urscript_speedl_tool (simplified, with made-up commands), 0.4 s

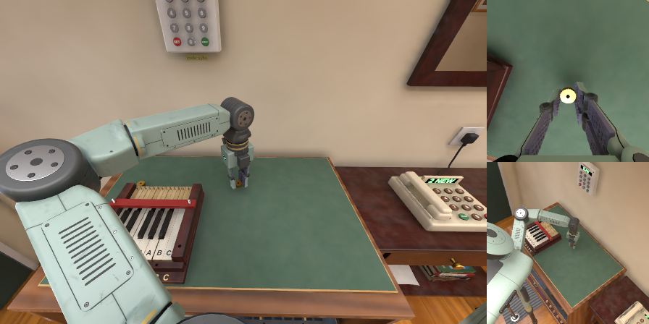R -18 455 447, 0 100 0, 87 0 49, 24. Base. Camera 516, 0 64 77, 100 0 0

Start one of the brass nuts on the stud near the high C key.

speedl(in_tool([-0.020, -0.155, -0.092, 0.00, 0.00, -1.47]), a=5)
rq_move(254)
set_base([0.000, 0.000, 0.000])
